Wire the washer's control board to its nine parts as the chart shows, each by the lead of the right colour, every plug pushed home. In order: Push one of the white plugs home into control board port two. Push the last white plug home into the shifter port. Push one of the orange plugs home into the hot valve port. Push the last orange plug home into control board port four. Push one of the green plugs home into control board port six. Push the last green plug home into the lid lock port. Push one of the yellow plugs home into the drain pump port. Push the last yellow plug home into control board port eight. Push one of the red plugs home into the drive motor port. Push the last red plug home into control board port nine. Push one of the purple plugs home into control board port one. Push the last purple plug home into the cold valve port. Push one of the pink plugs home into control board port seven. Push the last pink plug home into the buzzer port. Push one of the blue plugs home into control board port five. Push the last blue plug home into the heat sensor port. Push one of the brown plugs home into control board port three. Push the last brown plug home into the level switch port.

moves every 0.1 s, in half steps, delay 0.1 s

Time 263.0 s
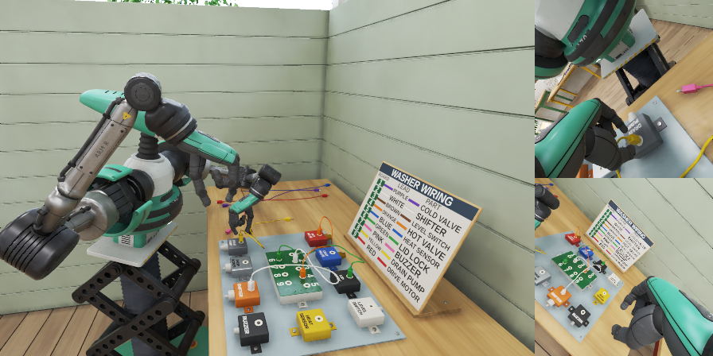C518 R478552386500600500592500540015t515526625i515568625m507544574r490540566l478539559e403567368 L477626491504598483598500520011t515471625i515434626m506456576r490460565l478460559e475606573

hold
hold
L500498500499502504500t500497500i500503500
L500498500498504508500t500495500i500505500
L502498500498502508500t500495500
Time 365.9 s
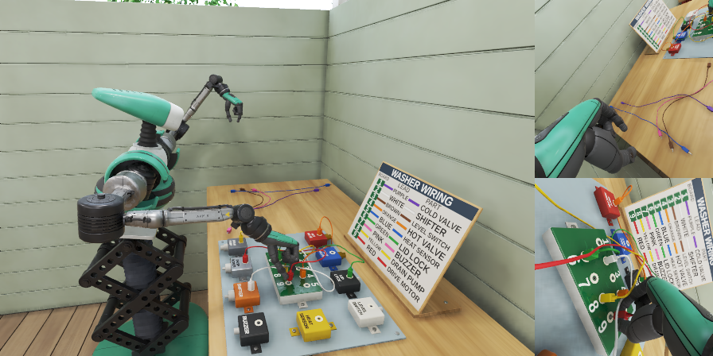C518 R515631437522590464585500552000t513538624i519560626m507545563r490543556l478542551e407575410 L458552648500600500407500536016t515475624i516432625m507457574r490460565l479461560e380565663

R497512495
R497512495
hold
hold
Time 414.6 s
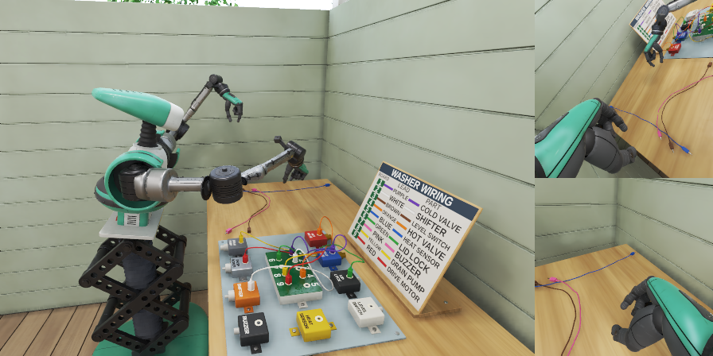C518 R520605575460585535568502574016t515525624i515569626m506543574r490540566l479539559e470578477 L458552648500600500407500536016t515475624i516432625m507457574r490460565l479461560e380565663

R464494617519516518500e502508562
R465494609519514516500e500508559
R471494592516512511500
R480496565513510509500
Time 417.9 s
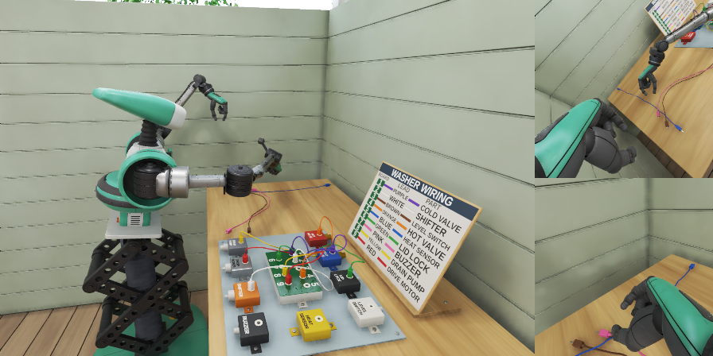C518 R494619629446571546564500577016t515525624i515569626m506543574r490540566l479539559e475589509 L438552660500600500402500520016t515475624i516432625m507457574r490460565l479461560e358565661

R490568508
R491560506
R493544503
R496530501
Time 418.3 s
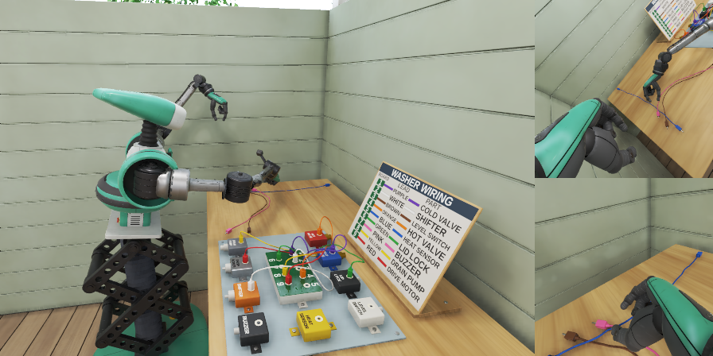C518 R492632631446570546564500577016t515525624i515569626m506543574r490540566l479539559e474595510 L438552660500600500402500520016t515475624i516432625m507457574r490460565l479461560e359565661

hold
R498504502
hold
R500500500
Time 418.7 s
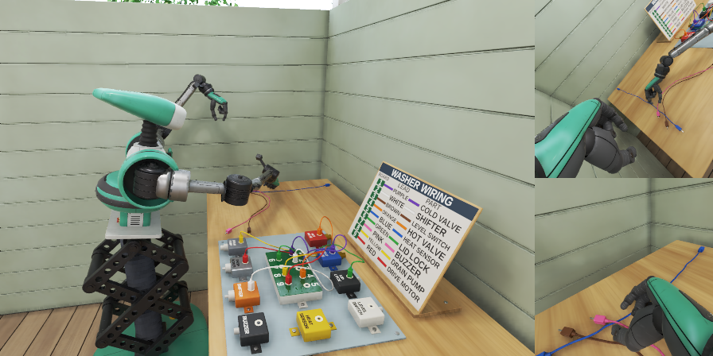C518 R492635631446570546564500576016t515525624i515569626m506543574r490540566l479539559e474596511 L438552660500600500402500520016t515475624i516432625m507457574r490460565l479461560e359565661

hold
R498500502
R490504508500498500500
R480510516500494500500
R472516527498490500500
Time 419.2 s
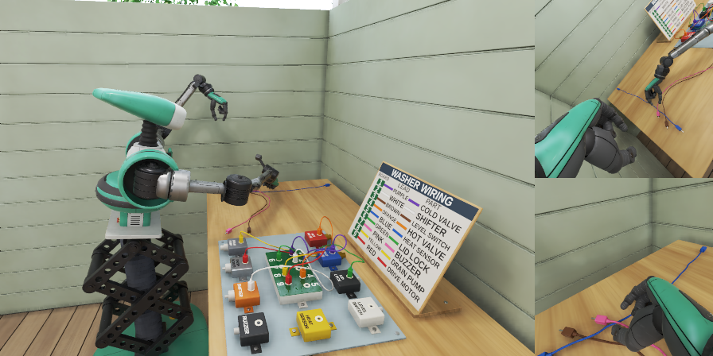C518 R490636633445570545563500578016t515525624i515569626m506543574r490540566l479539559e473597512 L438552660500600500402500520016t515475624i516432625m507457574r490460565l479461560e359565661

R467520530498488500500
R467522530500490500500
R475526521500494500500
R485524513
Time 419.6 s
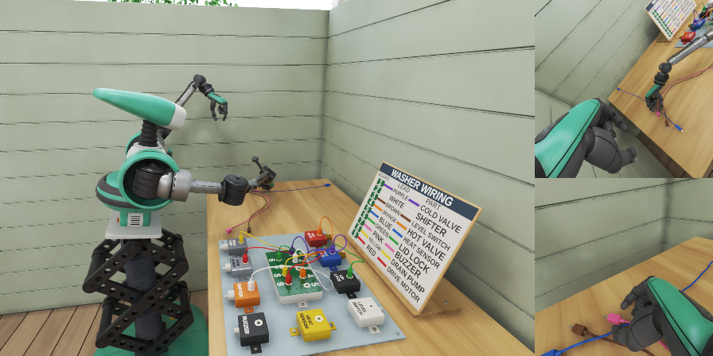C518 R484640638442571540557501582016t515525624i515569626m506543574r490540566l479539559e469600519 L438552660500600500402500520016t515475624i516432625m507457574r490460565l479461560e359565661

R493520507
R495514503
hold
R498504500
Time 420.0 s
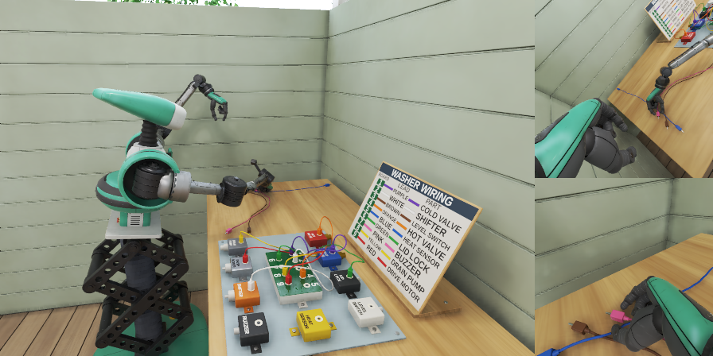C518 R483643639442571540557500582016t516525624i515569626m506543574r490540566l479539559e468601521 L438552660500600500402500520016t515475624i516432625m507457574r490460565l479461560e359565661

Rt499500501
Ri500499500
Rt499500501
Rt499502500i500497500
R498502502500504500500t499505500i500495500
R495502503500510498500i500495500
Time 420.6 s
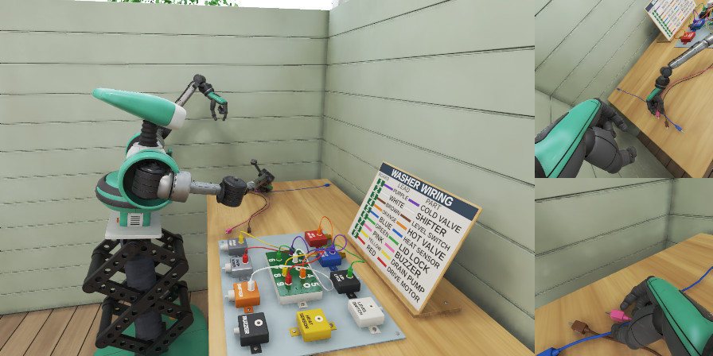C518 R483643639442571541558501581013t516527625i515566626m506543574r490540566l479539559e468601520 L438552660500600500402500520016t515475624i516432625m507457574r490460565l479461560e359565661

R495502503500510498500t499505500i500494500
R498502502500506500500t498505500i500494500
R498504502500504500500t499506500i501494500
Rt498507499i500497499
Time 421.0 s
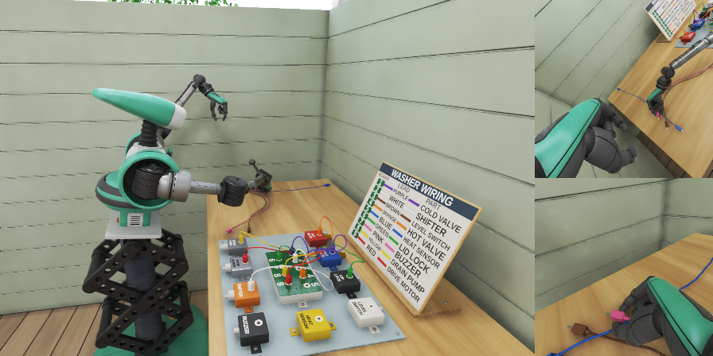C518 R482643639445571544562500578006t516530625i516560626m506543574r490540566l479539559e469600519 L438552660500600500402500520016t515475624i516432625m507457574r490460565l479461560e358565661

Rt499508499i500500499
Rt499506499
Rt499509497i501492498m500500499r500500499
Rt499514495i502485496m500500497r500500497l500500498
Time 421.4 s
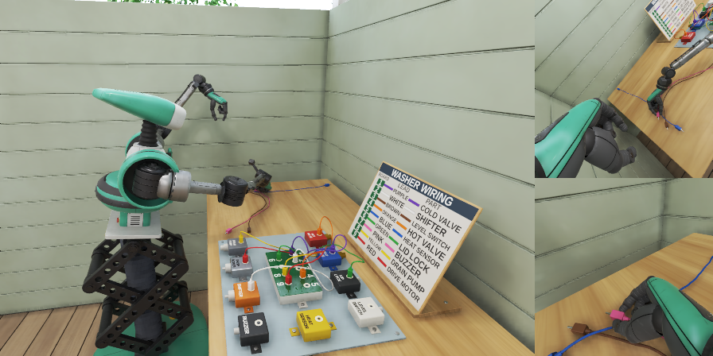C518 R482643639445571544562500578003t517534625i516560625m506543575r490540566l479539559e469600518 L438552660500600500402500520016t515475624i516432625m507457574r490460565l479461560e359565661

Rt500518493i503480494l501500497
R502502500m500500497r500500497
Ri503482493m500500497r500500497l501501497
Rt500519494m500500497r500500497
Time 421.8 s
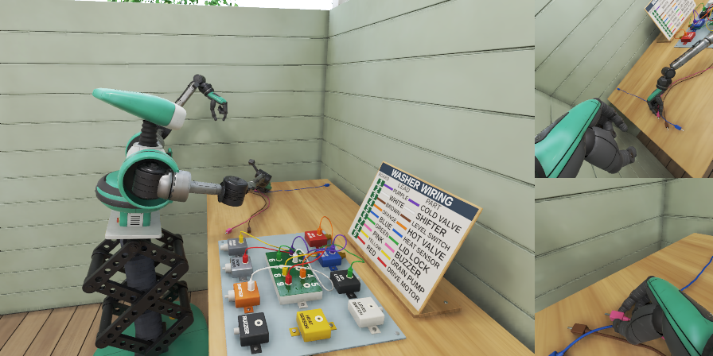C518 R482643640445571544562500578001t517534625i516558626m507543571r490540562l479539556e469600519 L438552660500600500402500520016t515475624i516432625m507457574r490460565l479461560e359565661

Rm500500497r500500497l500500498
Rm500500497r500500497l500500498
hold
Rt500519493i503482493m500500497r500501497l500501498
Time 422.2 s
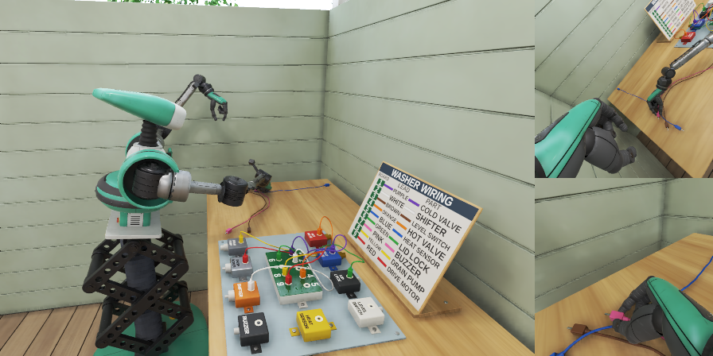C518 R482643640445571544562500578001t517534625i516558626m507544567r491540559l479540553e469600519 L438552660500600500402500520016t515475624i516432625m507457574r490460565l479461560e359565661

R500500498
R500492498498500498500m500500497l500501498e505484497
R499476494497500495500
R501452486495500495500t500519493m500501498r499501499l500501499
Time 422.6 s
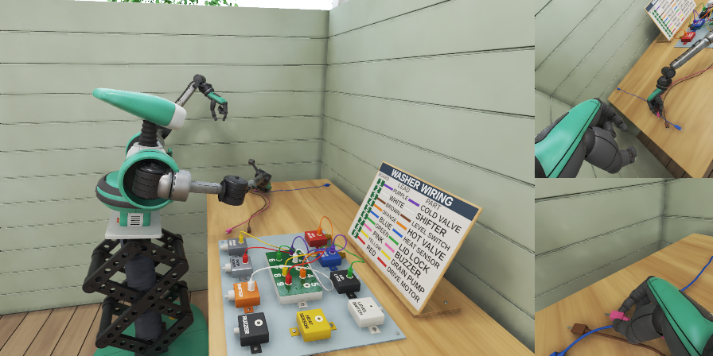C518 R482641639446572543563500578001t517535625i516558626m507544564r491541557l479541551e470597518 L438552660500600500402500520016t515475624i516432625m507457574r490460565l479461560e358565661

R502432470495500495500
R509412449497500495500
R511402429497500495500e535434421
R512398413496500497500e531432410
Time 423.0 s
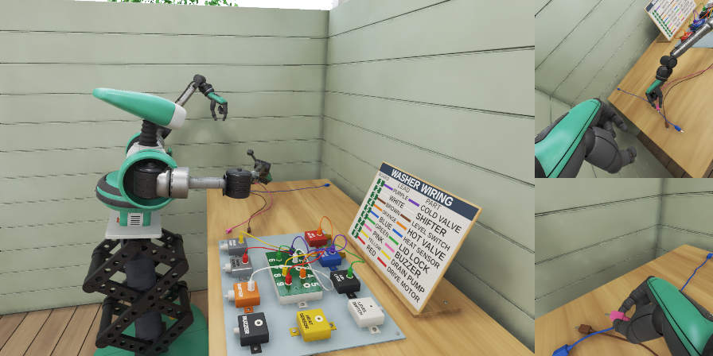C518 R484626630449575542563500578002t516535625i516558626m507545563r490542556l478542551e476586507 L438552660500600500402500520016t515475624i516432625m507457574r490460565l479461560e358565661

R511400406495500497500
R512404400495502495500
R513414397493502493500
R515438387492502490500e496460399
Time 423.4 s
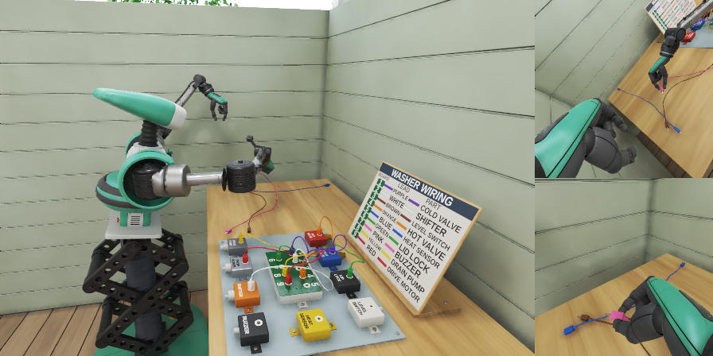C518 R487608610454579540565499576002t516535625i516558626m507545563r490542556l478542551e479575488 L438552660500600500402500520016t515475624i516432625m507457574r490460565l479461560e359565661

R517460379488504489500e488464398
R516480371484506487500e481470396
R517492367483506484500
R518498365481506482500
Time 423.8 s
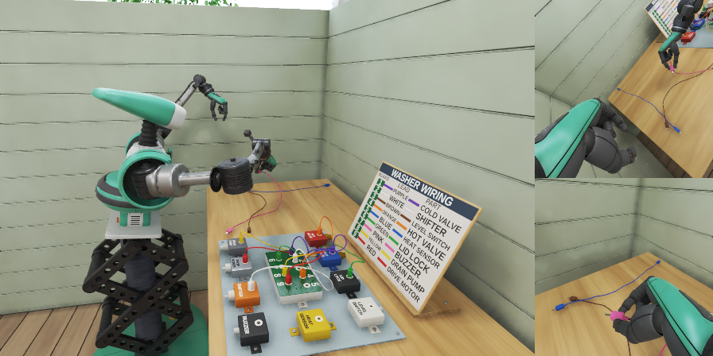C518 R491603585463586535568499573002t516535625i516558626m507545563r490542556l478542551e476569466 L438552660500600500402500520016t515475624i516432625m507457574r490460565l479461560e358565661

R518498365481506482500
R516498364481506484500e452498404
R518498363481506484500e445498409
R518500363479506483500e440504414
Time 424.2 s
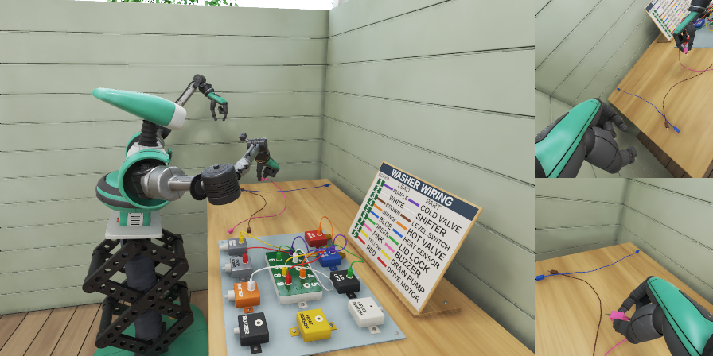C518 R495603558476594526572499570002t516535625i516558626m507545563r490542556l478542551e466569446 L438552660500600500402500520016t515475624i516432625m507457574r490460565l479461560e358565661

R518500365479506483500e437510420
R516500364479506483500
R518500365479508485500
R518500363479508485500
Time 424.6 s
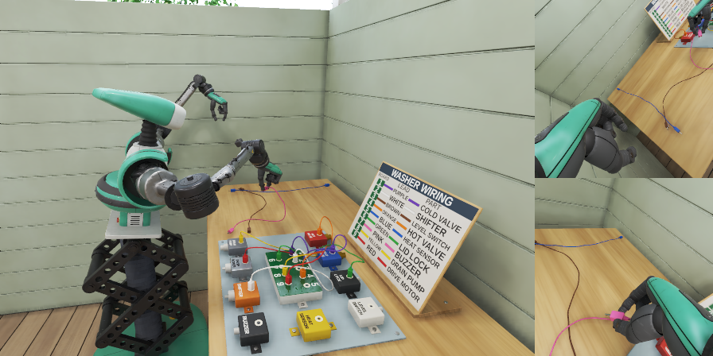C518 R499603530489598514575499566002t516535625i516558626m507545563r490542556l478542551e453572430 L438552660500600500402500520016t515475624i516432625m507457574r490460565l479461560e358565661

R518500363479506485500
R518500363479506483500
R518500365479508485500
R518502365479508485500
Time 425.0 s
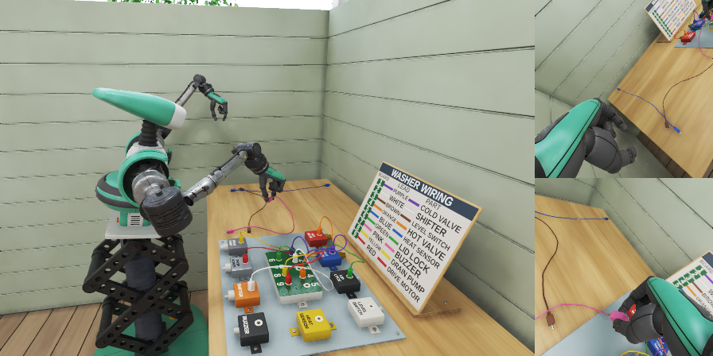C518 R503603503500600501578499562002t516535625i516558626m507545563r490542556l478542551e437577420 L438552660500600500402500520016t515475624i516432625m507457574r490460565l479461560e358565661

R518502365479508485500
R518502365479508485500e433528478
R517506367476508487500e440528484
R517522377475508485500e443526488
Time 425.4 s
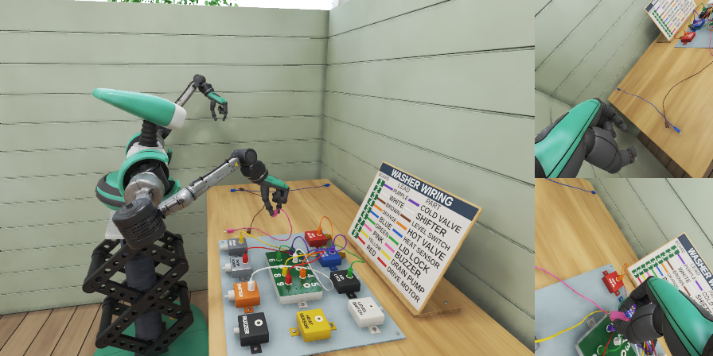C518 R508604475510599487582500558002t516535625i516558626m507545563r490542556l478542551e423583415 L438552660500600500402500520016t515475624i516432625m507457574r490460565l479461560e359566661

R516540393473508484500e441518490
R509568414473510484500e444514493
R507582438475510485500e450508494
R504582462482506488500e464506497
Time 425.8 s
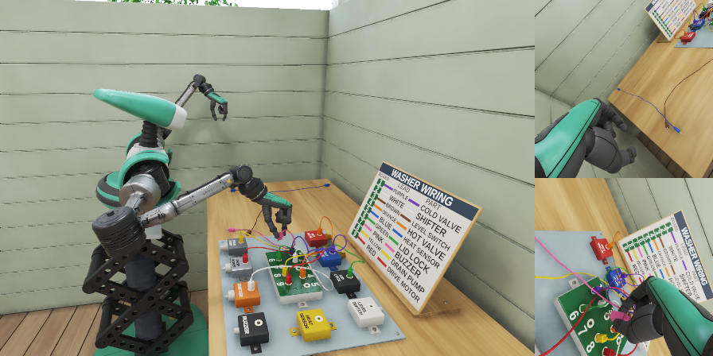C518 R511615456519593469585500552002t516535625i516558626m507545563r490542556l478542551e412586414 L438552660500600500402500520016t515475624i516432625m507457574r490460565l479461560e359565661

R502570480487502493500
R499548494
R500526500
R500512500
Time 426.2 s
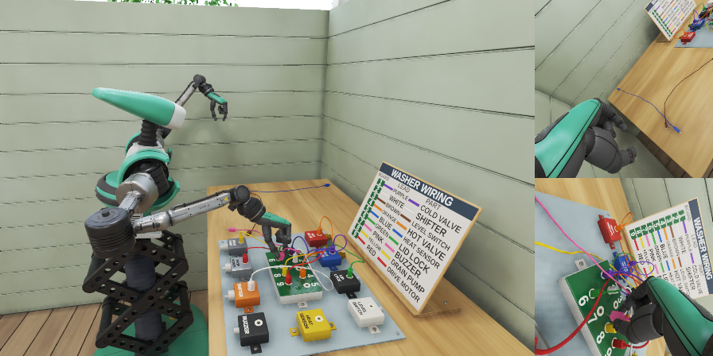C518 R511626454522591463586500552002t516535625i516558626m507545563r490542556l478542551e409586414 L438552660500600500402500520016t515475624i516432625m507457574r490460565l479461560e358565661

hold
hold
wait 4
R502498502
hold
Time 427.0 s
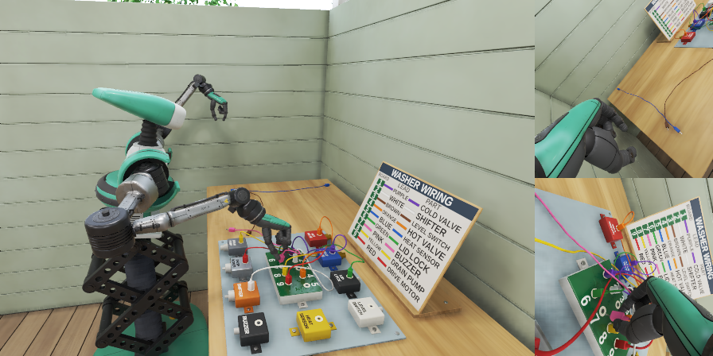C518 R511626454522591463586500552002t516535625i516558626m507545563r490542556l478542551e409586414 L438552660500600500402500520016t515475624i516432625m507457574r490460565l479461560e358565661

hold
hold
R504506501500502498500
R508512502503502496500
R508514500
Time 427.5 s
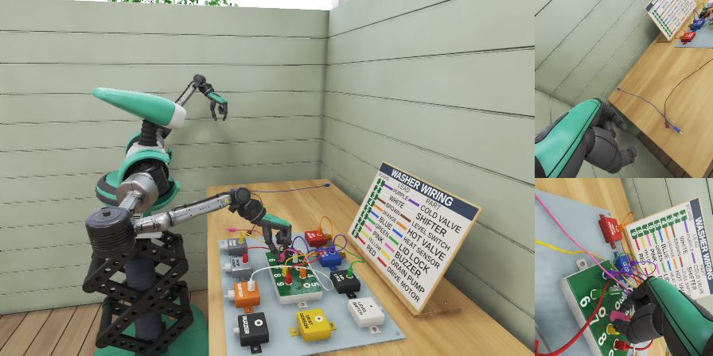C518 R512627454522590463586500551002t516535625i516558626m507545563r490542556l478542551e410586414 L438552660500600500402500520016t515475624i516432625m507457574r490460565l479461560e358565661

R504510499
R502506498
R504506499
R505508497
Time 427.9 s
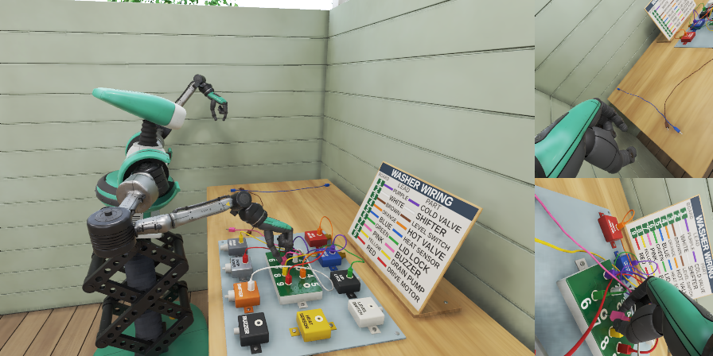C518 R513629454523591464586498551002t516535625i516558626m507545563r490542556l478542551e410586414 L438552660500600500402500520016t515475624i516432625m507457574r490460565l479461560e358565661

R505508495
R503508496
R502506498
R497504504
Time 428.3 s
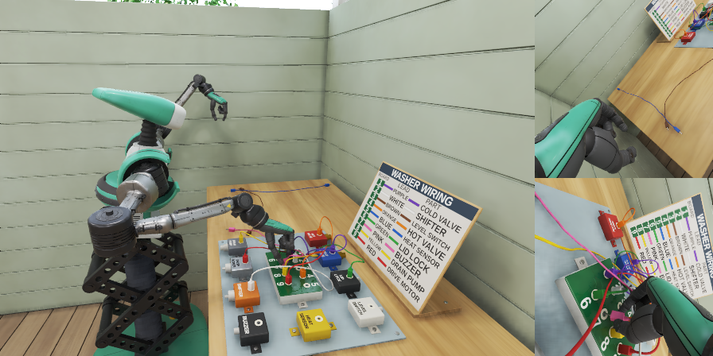C518 R514630453523591464586498551002t515535625i516558626m507545563r490542556l478542551e410585414 L438552660500600500402500520016t515475624i516432625m507457574r490460565l479461560e358565661

R494502507t504519493r500501499
R492500509
R492502509
R492504509
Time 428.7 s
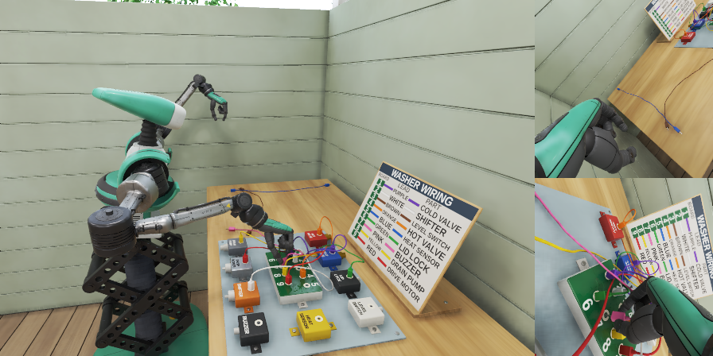C518 R513630454523590464586498551001t514535624i516558626m507545563r490543556l478542551e410585413 L438552660500600500402500520016t515475624i516432625m507457574r490460565l479461560e358565661

R494504509
R495504505
Rt502519494
hold
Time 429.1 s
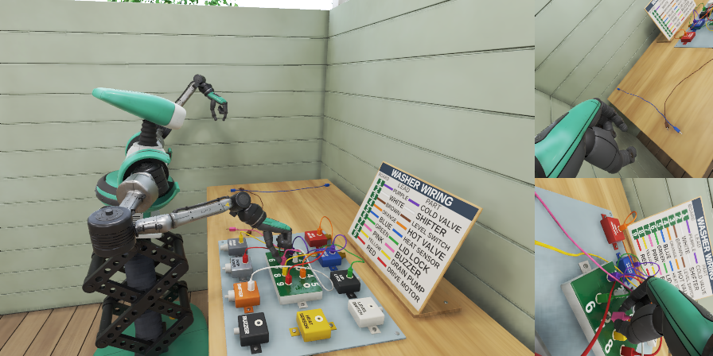C518 R512630456523590464586498551001t514535624i516558626m507545563r490543556l478542551e410585413 L438552660500600500402500520016t515475624i516432625m507457574r490460565l479461560e358565661

hold
hold
hold
R498502500500500500500t504520493i504479492
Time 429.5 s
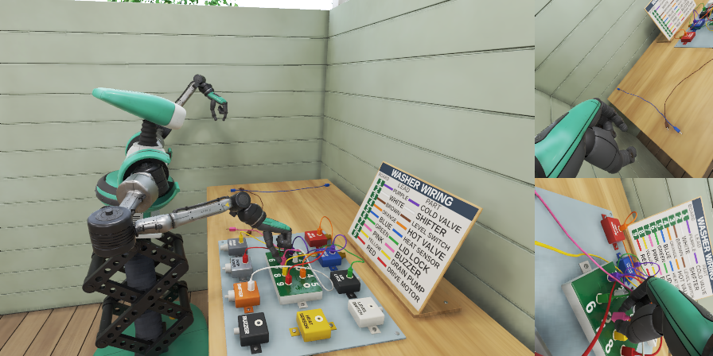C518 R512630456523590464586498551001t513535625i516558626m507545563r490543556l478542551e410585414 L438552660500600500402500520016t515475624i516432625m507457574r490460565l479461560e358565661

Rt504521492
Rt504522492i504478491
R496504499500500500500
R496506497
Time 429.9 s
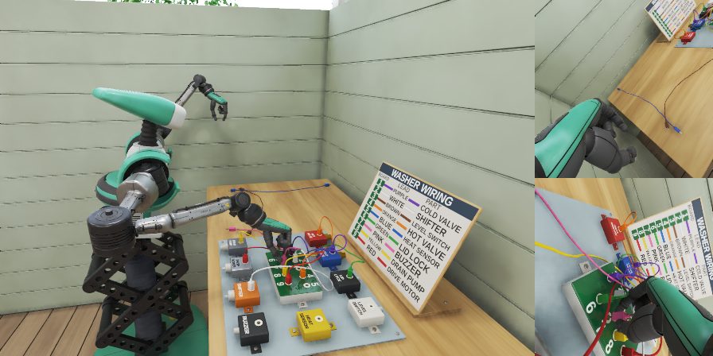C518 R512630456523590464586498551000t511537624i516557626m507545563r490543556l478542551e409585414 L438552660500600500402500520016t515475624i516432625m507457574r490460565l479461560e358565661

R498508498
R498510498
R498510500
R498512500
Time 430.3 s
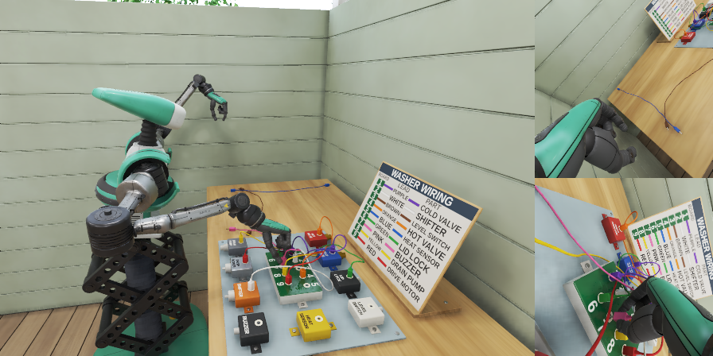C518 R512631456524590464586497551000t510537624i516557626m507545563r490543556l478542551e409585413 L438552660500600500402500520016t515475624i516432625m507457574r490460565l479461560e358565661

hold
hold
R501510496
hold
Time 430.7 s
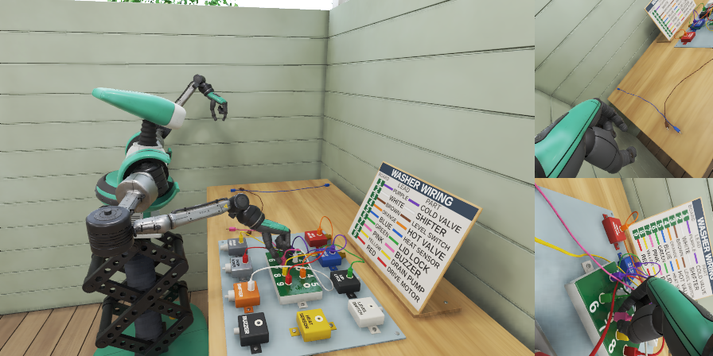C518 R511631456524590464586497551000t510536624i516557626m507545563r490543556l478542551e409585413 L437552660500600500402500520016t515475624i516432625m507457574r490460565l479461560e358565661

hold
hold
R501504494513502509500t507519493i503480492r500500501e500510500
R503500495527502518500t506510497i501490496m500499503r500498502l500500502
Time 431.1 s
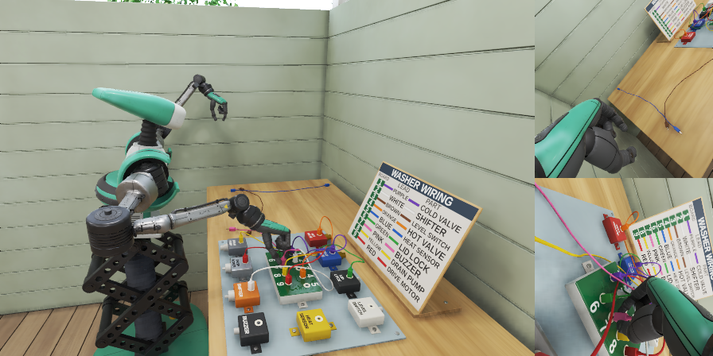C518 R512631456524590465586497551000t510536624i516558626m507545563r490543556l478542551e409586414 L437552660500600500402500520016t515475624i516432625m507457574r490460565l479461560e358565661

R506498493532500523500t505498500i500502499m500499508r500498505l501497505
R506494493530498521500t505494500i499507499m499499509r500498509l501498508
R503474495520498512500t504494500i499507500
R500458498t502494500i499506500m500500504
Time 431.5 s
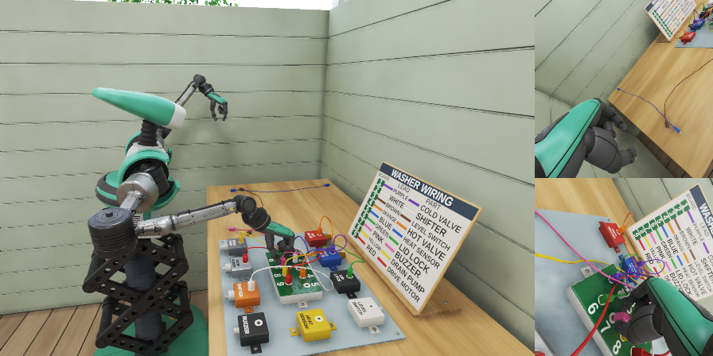C518 R512631455510598484586499550006t514532624i515562625m506543571r490540563l479539557e411586414 L438552660500600500402500520016t515475624i516432625m507457574r490460565l479461560e358565661

R498464502t501498500i500502500m500500502r500500502l500500501
hold
Rt499501500
hold
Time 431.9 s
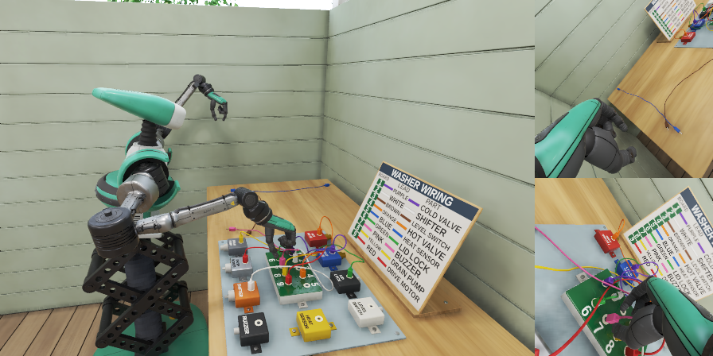C518 R512625456510598485586499551011t515529624i515565625m506543574r490540566l479539559e411586414 L438552660500600500402500520016t515475624i516432625m507457574r490460565l479461560e358565661

hold
R502498500t500505500i500496500
R502498500503500496500
R500498500503498495500t500505500
R498500498504498493500t500505500i500496500
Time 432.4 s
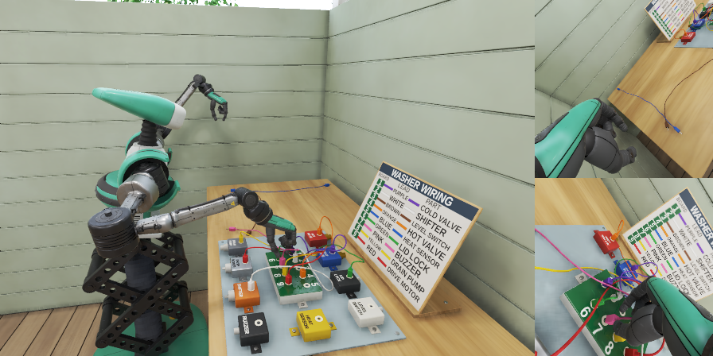C518 R512625456511598487586497551004t515533624i515562625m506543574r490540566l479539559e410586414 L438552660500600500402500520016t515475624i516432625m507457574r490460565l479461560e358565661

R498500498504498493500t500504500i500496500
R498502498504500493500i500496500
Rt500503499
R500504500502500498500t501510497i502491497m500500498r500501498l500500499
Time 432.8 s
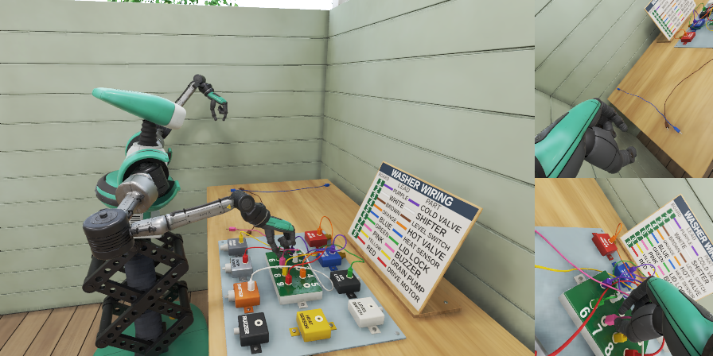C518 R512625455516598489585492551000t515537624i516557625m506543574r490540566l479539559e407587414 L438552660500600500402500520016t515475624i516432625m507457574r490460565l479461560e358565661

R500506498t500501500i500499500m500500501r500501500l500500501
R500512498t501505498i501494498m500500499r500500499l500500499
R498516498i500496499m500500498r500500498l500500498
R498520498i501495498m500500497r500500497
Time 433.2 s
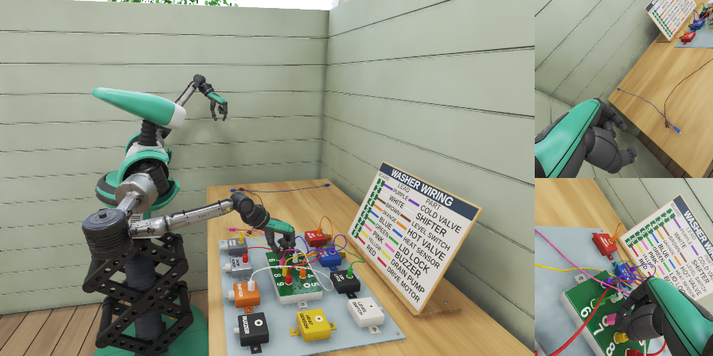C518 R512627455516598490585491552000t515541623i516554624m506543573r490540565l478539558e407587414 L438552660500600500402500520016t515475624i516432625m507457574r490460565l479461560e358565661

R498528498t501505499i501495498m500500497r500500497l501500497e498504500
R498536498t501505499i501494498m500500497r500500497e498506500
R501538496t502506499i501492498m500500497l501501498e500506500
R504538493499500504500i501491497m500500497r500501498l500501498
